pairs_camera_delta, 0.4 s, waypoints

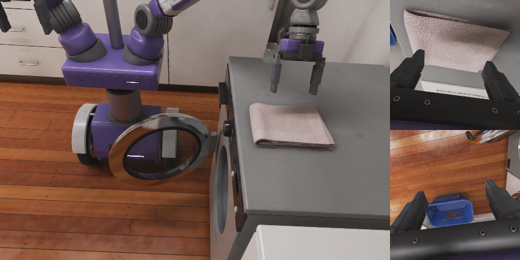R -419 -257 683, -5 68 73, 100 5 2, 94. L 260 -109 725, -5 94 34, 100 5 2, 94. Camera 1383, 5 -68 -73

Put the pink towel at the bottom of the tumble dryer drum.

R: position x=+0 y=+0 z=+0 | L: position x=-3 y=+39 z=+41
